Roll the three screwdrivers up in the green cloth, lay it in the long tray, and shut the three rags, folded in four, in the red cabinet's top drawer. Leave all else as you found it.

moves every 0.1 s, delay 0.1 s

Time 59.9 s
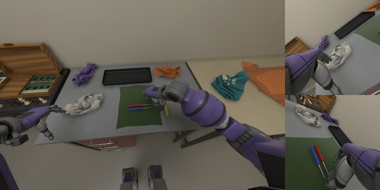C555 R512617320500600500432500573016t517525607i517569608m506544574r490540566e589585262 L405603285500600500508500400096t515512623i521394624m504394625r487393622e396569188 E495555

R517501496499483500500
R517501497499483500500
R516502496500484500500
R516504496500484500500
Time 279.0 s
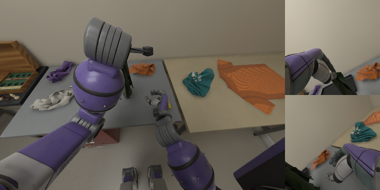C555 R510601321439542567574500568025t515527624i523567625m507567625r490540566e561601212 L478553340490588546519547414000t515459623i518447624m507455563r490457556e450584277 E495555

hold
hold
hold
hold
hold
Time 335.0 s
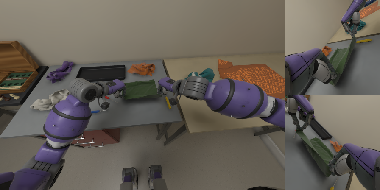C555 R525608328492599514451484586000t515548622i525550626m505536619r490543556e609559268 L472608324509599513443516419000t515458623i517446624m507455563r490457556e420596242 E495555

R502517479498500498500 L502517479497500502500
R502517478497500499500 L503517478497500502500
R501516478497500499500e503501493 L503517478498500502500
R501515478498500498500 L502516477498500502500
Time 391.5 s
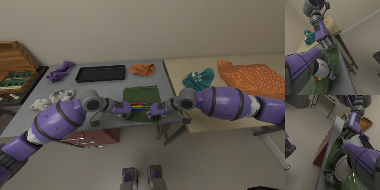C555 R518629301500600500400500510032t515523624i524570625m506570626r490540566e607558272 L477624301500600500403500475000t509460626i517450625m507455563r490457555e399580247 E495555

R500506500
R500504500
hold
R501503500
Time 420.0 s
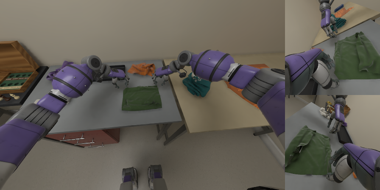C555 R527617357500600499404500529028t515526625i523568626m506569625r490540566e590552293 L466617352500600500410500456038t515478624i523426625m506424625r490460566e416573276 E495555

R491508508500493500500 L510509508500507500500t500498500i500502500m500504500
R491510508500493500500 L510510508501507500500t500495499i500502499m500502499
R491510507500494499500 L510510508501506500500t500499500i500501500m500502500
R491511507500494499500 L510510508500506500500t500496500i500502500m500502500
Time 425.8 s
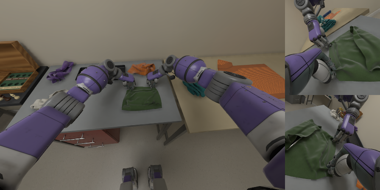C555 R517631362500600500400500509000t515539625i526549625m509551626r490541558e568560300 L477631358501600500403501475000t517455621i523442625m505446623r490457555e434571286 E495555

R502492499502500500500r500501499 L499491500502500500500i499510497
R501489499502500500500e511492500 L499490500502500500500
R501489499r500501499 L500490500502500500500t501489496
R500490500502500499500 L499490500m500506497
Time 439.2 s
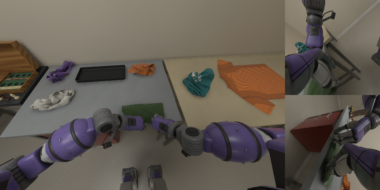C555 R523627299514570570401508513000t515539625i526549625m509551626r490543556e610566258 L492630286503599514401505489030t515476624i524430625m507431625r490460566e405588239 E495555

R500501498 L501501492
R500501498 L500501494
R500501499 L500501497
hold
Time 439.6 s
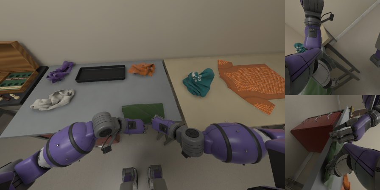C555 R523627298514570570401508513000t515539625i526549625m509551626r490543556e610566258 L493631283503599514401505489030t515476624i524430625m507431625r490460566e405588237 E495555

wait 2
Rt502524491i495492497m497490495r500500501
Rt501509496i498502500m498500498r500499504
Rt500493498i500513501m498512499r500499505
Rt500487499i501517500m499514499r500497507
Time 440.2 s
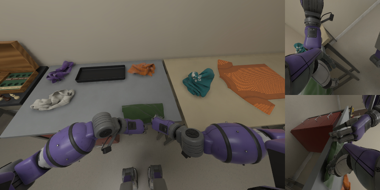C555 R523627298514570570401508513000t515539625i524550626m507552625r490542558e610566257 L493631283503599514401505489030t515476624i524430625m507431625r490460566e405588237 E495555

Rt500485500i500517499m499515500r500498507
Rt500492501i499509499m500507501
hold
hold
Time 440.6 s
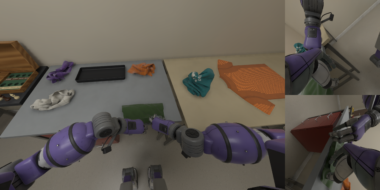C555 R523627298514570570401508513027t515526624i524568625m506568625r490540566e610566257 L493631283503599514401505489030t515476624i524430625m507431625r490460566e405588237 E495555

hold
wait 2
R501496499497501501500 L499494499500499500500
R501491497494502503500 L498488498
R501487496492502504500 L496483498500498500500
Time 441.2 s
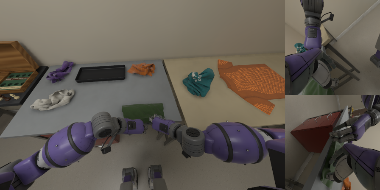C555 R523626298514572568401507514027t515526625i523568625m507568626r490540566e611565258 L493629283503599514401505488030t515476624i524430625m507431625r490460566e404588237 E495555

R501486495490503505500 L494481498499496500500
R502485498488505506500 L492481498499495499500
R504486500488506507500 L490483499499494498500e492495493
R506487502488507508500 L488485501499492498500
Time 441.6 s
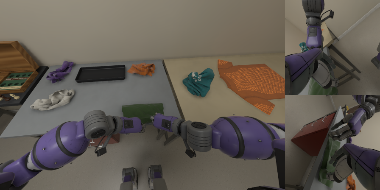C555 R524620296512582556402501518027t515526625i523568625m507568626r490540566e613560258 L490621282503599513402506482030t515476624i524430625m507431625r490460566e402586237 E495555

R508488503488508508500 L486487502498491498500
R512489503488509509500 L484487503498491497500
R515490504489509509500 L482488504498491497500
R518490505489509508500 L480489506498490497500
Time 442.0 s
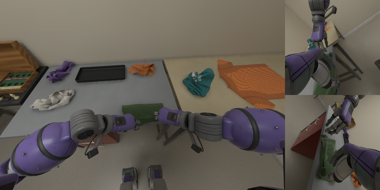C555 R528616296506592540405493531027t515526625i523568625m507568626r490540566e617552257 L484616283506599511405509470030t515476624i524430625m507431625r490460566e397582233 E495555

R520490506489509508500 L478489508498490497500
R522492507489509508500 L476491508498491497500
R525492509489509508500 L474492510498491497500
R528493509488509509500 L472494511498490497500
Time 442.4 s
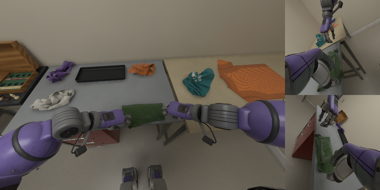C555 R536612298499597524411489544027t515526625i523568625m507568626r490540566e622541251 L474611286509599509411512456030t515476624i524430625m507431625r490460566e390574229 E495555

R528493510489508509500 L472495511498491498500
R524495510491507507500 L476497509499493498500
R518497508493505505500 L481498508499494498500
R510499504496503502500 L490499504
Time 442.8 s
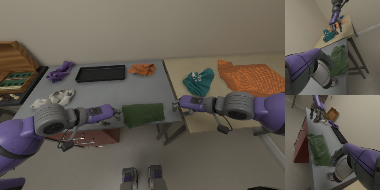C555 R547609302490599510418486556027t515526625i523568625m507568626r490540566e625532245 L463609290511599508417514445030t515476624i524430625m507431625r490460566e383564225 E495555

L497500501
hold
hold
hold
Lt500504501i500495502m500498501r500500501
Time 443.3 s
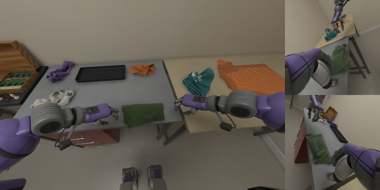C555 R548609303489599508419486557027t515526625i523568625m507568626r490540566e625531244 L461609291512599508418514444030t515476624i524430625m507431625r490460566e381561224 E495555

Lt500515502i499484502m499488502r500502513
Lt500526501i498472500m499480502r498490539
Lt500528499i497473498m498469500r497453553
Lt500522497r496436539
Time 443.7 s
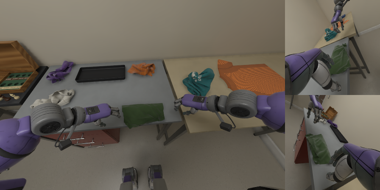C555 R548609303489599508419486557027t515526625i523568625m507568626r490540566e625531244 L462609291512599508418514444069t515496626i522407627m506415627r489457596e381561224 E495555

Li499492498m499485498r500454515
Lr501480499
Lr501490498
L501500501500499500500t500498501i500503501m500502500r500497498
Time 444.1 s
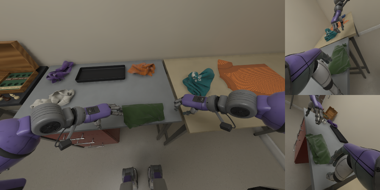C555 R548609303489599508419486557027t515526625i523568625m507568626r490540566e625531244 L462609291512599508418514444096t515512623i521395624m504394626r488400623e381561224 E495555

L504500504500496500500t500492501i500509501m500508500r500506499
L509500508499492501500t500488501i500512501m500511500r500511500
L514501511498487501500t500487501i500511500m499511500r500511500
L517502514498484501500i500503500m499504500r500505500
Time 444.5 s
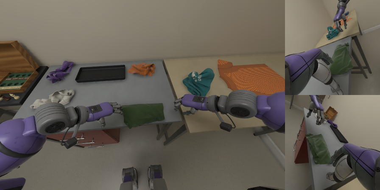C555 R548609303489599508419487557027t515526625i523568625m507568626r490540566e625531244 L464609293510599508423513437083t515503624i521406626m504404626r488405622e384566225 E495555

L518502515499483502500i500503500m500505500r500503500
L518503516499483502500t500505499i500501500m500501500
L518503516499483501500t500500501i500506500m500505500
L517504516499483501500t500500499i500501500m500502500
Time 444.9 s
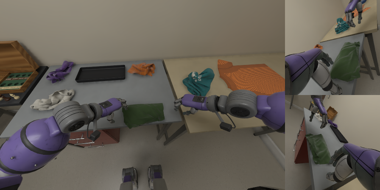C555 R548609303489599508419487557027t515526625i523568625m507568626r490540566e625531244 L471610299507600507441510420074t515499625i521410626m504409626r488410622e396582230 E495555

L517505516498483502500t500500499
L517506516498483502500t500501499
L517506516499483501500t500499500i500501500m500501500
L517506515499484501500t500490501i500506500m500503500
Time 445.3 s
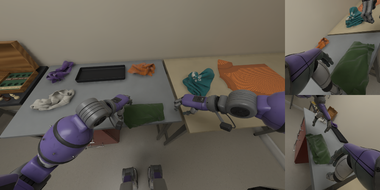C555 R548609303489599508419487557027t515526625i523568625m507568626r490540566e625531244 L478613306503600506463506407072t515498625i521411626m504411626r488410622e412593236 E495555

L518507517498484501500t500499500i500499500m500500499
L518509518498483501500t500494500i500502500m500501500
L518512519498483501500t500503499i500497500m500498500
L517514517498484501500
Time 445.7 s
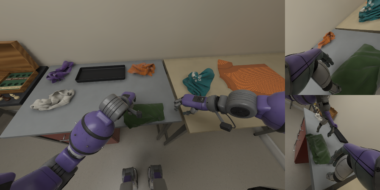C555 R548609303489599508419487557027t515526625i523568625m507568626r490540566e625531244 L486616313501600503487503401064t515492625i521413626m504412625r488410622e429600241 E495555

L513515514498485501500e524502512
L508514508498488500500e510498512
L503513504499493500500e501498505
L500513501e499500499
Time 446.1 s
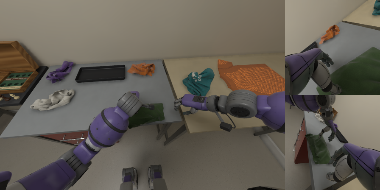C555 R548609303489599508419487557027t515526625i523568625m507568626r490540566e625531244 L491622318500600500507500400069t515496624i521411626m504411625r488410622e439601247 E495555

L500512499
L500512499
R500499500 L500511500
L500510501
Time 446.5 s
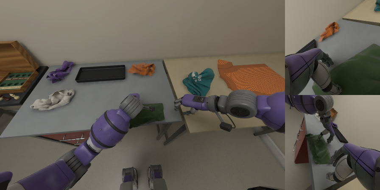C555 R548609303489599508419486557027t515526625i523568625m507568626r490540566e625531244 L491627318500600500508500400069t515496624i521411626m504411625r488410622e439601246 E495555

L500508500
L500506500
hold
hold
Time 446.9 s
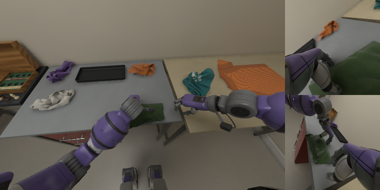C555 R548609303489599508419486557027t515526625i523568625m507568626r490540566e625531244 L491631319500600500508500400069t515496624i521411626m504411625r488410622e438601244 E495555

L500500500
hold
Lt500496500i500501500m500503500r500502500
Lt500494500i500503500m500505500r500505500
L500501500t500494500m500505500
Lt500495500i500503500m500505500r500505500
Lt500495500i500503500m500505500r500505500
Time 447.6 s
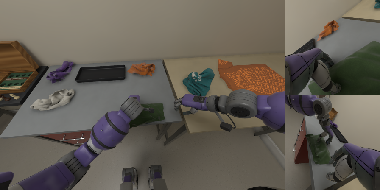C555 R548609303489599508419486557027t515526625i523568625m507568626r490540566e625531244 L491631319500600500508500400061t515491624i521414626m504415625r488414622e438601244 E495555

Lt500496500i500503500m500505500r500505500
Lt500496500i500504500m500505500r500505500
Lt500496500i500504500m500505500r500505500
Lt500496500i500504500m500505500r500505500
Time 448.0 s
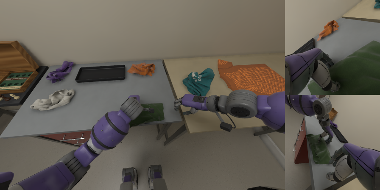C555 R548609303489599508419486557027t515526625i523568625m507568626r490540566e625531244 L491631319500600500508500400051t515486624i521417626m504421625r488420622e438601244 E495555

Lt500496500i500505500m500505500r500505500
Lt500496500i500505500m500506500r500505500
Li500506500r500506500
Lt500495500i500506499m500506499r500505500
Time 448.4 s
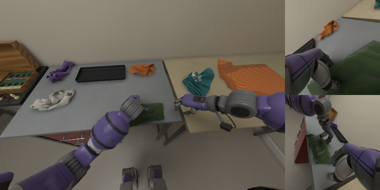C555 R548609303489599508419486557027t515526625i523568625m507568626r490540566e625531244 L491631319500600500508500400044t515484624i521423626m504426626r488426622e438601244 E495555

Lt500499500i500507500m500507499r500506500
Lr500506500
Li500506500m500506500r500506499
Li500507500m500505500r500506499
